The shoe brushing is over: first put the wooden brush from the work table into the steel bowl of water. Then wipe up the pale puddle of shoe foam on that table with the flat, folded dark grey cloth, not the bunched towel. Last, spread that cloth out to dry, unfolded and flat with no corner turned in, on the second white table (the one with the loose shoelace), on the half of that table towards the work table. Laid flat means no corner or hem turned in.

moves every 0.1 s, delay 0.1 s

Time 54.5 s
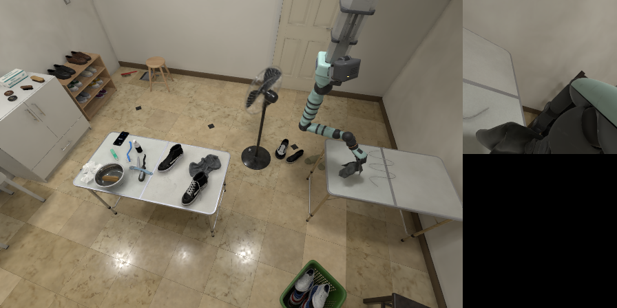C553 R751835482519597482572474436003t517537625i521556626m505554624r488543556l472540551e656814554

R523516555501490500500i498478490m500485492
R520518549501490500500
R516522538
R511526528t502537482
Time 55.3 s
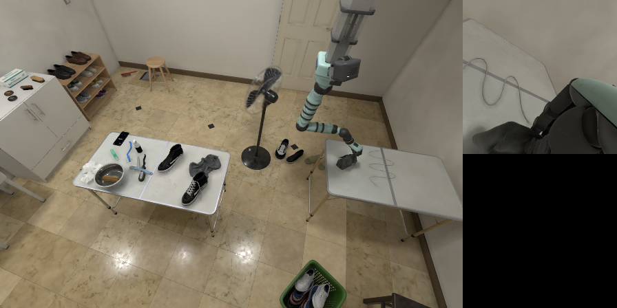C553 R763856513521597485580474446003t518537625i521556626m505553625r488543556l472540551e650813553

R503526506
R501524504
R501522503
R501522503
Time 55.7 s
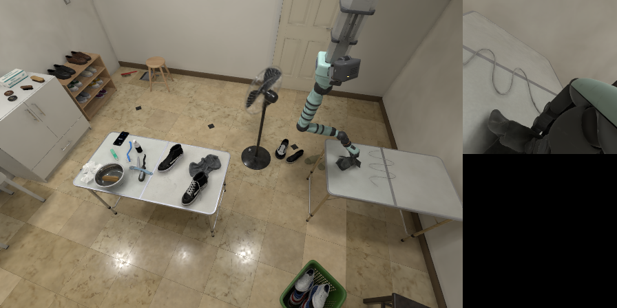C553 R764867515521597485579474445003t518537625i521556626m505553625r488543556l472540551e652813553

R501522504
R501521503
R501521503
R501520503
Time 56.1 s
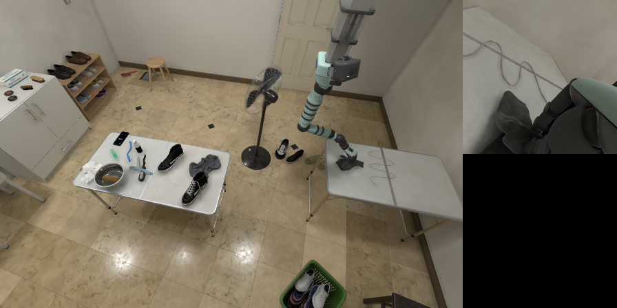C553 R764876516521597485579474445003t518537625i521556626m505553625r488543556l472540551e653814552

R500513502
hold
hold
hold
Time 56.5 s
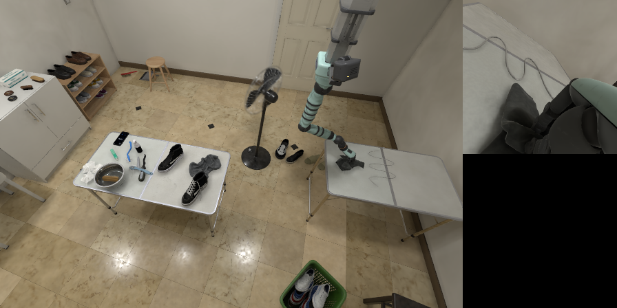C553 R765882517521597485579474445003t518537625i521556626m505553625r488543556l472540551e655814552

Rt502536482m500486492
Rt500521491i499491496m500498497r500499502l500500501
Rt498489500i502517501m500519502r500499505l500498505
Rt497465500i503534500m500532502r500498509l501498507
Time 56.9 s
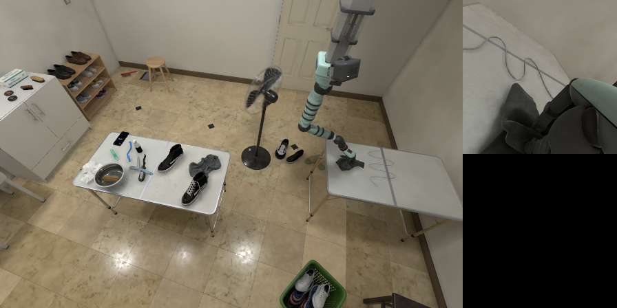C553 R765882517521597485579474445004t518537625i521558627m505556624r488542557l472540552e655814552

Rt498460499i503533498m500536500r500498508l500499505
Ri502522497m500526498r500499505l500499504
Rt500489499m500511499
Rt500499500i500502500m500501500
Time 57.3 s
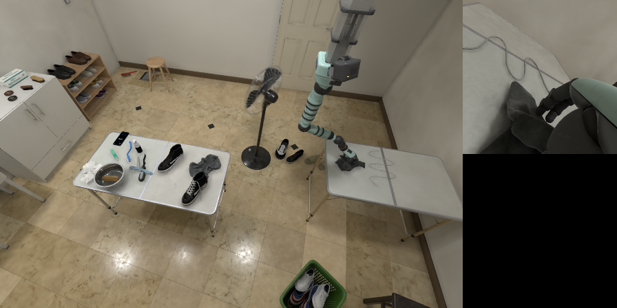C553 R765882517521597485580474445075t515501624i525591625m505592625r489540565l473538558e655814552

hold
hold
R501487500
R501474500
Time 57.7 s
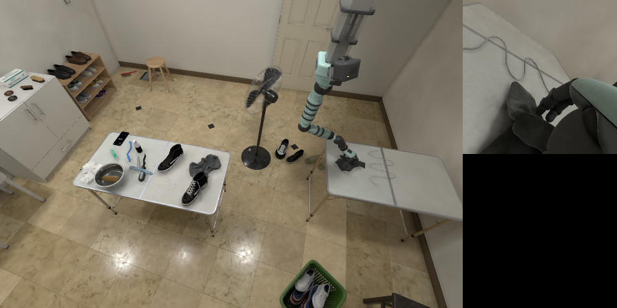C553 R765881517521597485580474445078t515500624i525593625m505593625r489540566l473537560e655814552

R500470500
R499471500
R498471500
R494472501
